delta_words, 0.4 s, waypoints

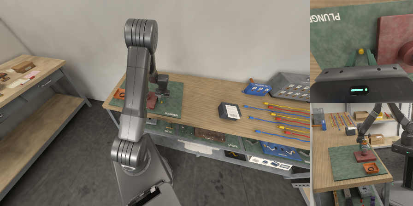R 59 672 574, 0 100 0, -98 0 21, 32. Base. Camera 708, 0 77 63, 100 0 0

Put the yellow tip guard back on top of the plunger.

R down 10 cw 1 close 20 B500500500
